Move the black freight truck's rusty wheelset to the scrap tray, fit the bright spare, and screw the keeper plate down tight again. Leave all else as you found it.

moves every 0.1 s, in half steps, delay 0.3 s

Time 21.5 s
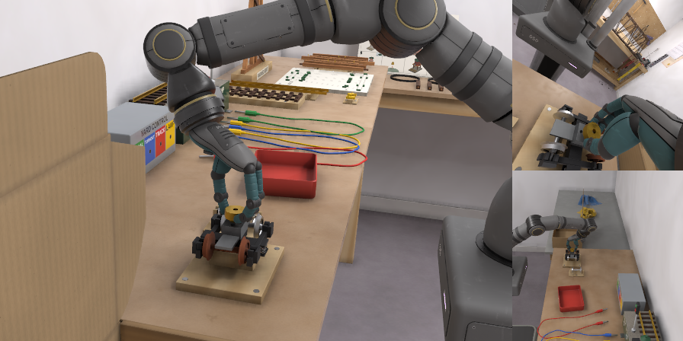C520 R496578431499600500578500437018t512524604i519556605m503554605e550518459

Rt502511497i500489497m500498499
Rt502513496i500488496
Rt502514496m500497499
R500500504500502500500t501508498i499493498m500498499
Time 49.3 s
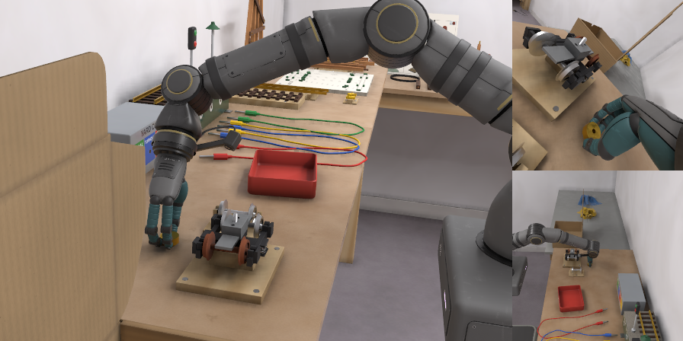C520 R472597449500600500474500403018t512523604i519555605m503553605e550524471

Rt500499500i500501500m500502500
Rt500499500i500502500m500503500
R501498502t500498500i500503500m500503500
R501484502t501492500i500509500m500509500
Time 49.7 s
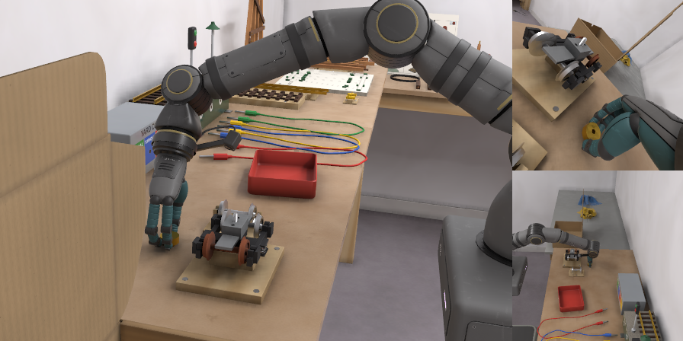C520 R472597449500600500474500403021t512521604i519557606m503554605e550524471

R502466499500504500500t501493500i499507500
R509444495500526500500i499504500m500507500
R516430488500552500500
R528428481500574500500i499500500
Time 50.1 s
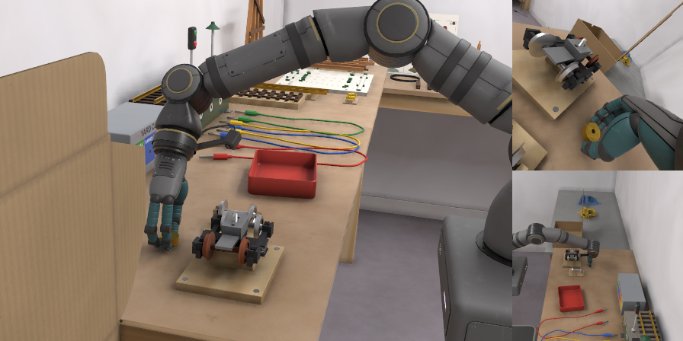C520 R472596449500600500474500403031t512517604i519562606m503560605e550524471

R537434473498586501500
R546444468498592501500
R548454467500594500500
R551462465499594498500
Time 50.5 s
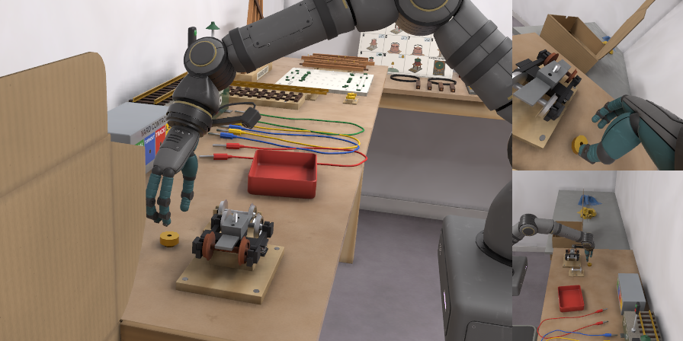C520 R475584446500600501446500416038t512514604i518564606m503565605e558512469

R551468465499592498500
R551474465500584500500
R547482465500574500500
R545490466498568501500
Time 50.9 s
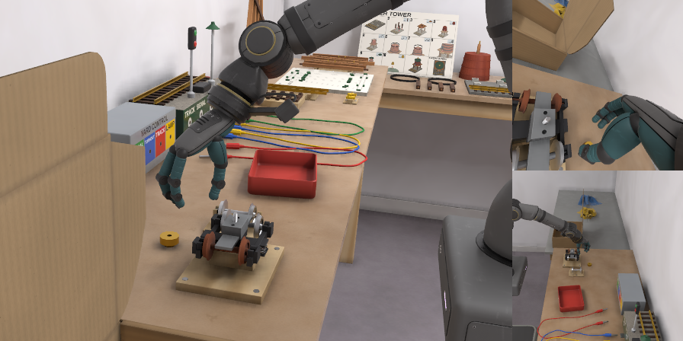C520 R484577440500600501409501458038t512514604i518565606m503565605e575497456

R540508469498566501500
R535524472498560501500
R520536483501542502500
R508538493
